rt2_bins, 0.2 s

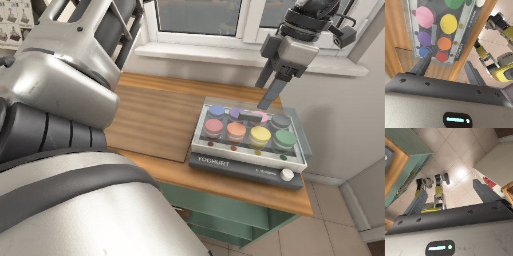R 310 -290 285, 0 0 -100, 0 -100 0, 110. L 429 164 252, -9 15 -98, -84 -54 -1, 80. Base. Head 46 45. Camera 96 58 445, 49 50 -71, 72 -70 0

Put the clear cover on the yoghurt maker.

0 128 128 128 128 128 128 0 123 126 131 122 125 128 69 128 128 128 128 128
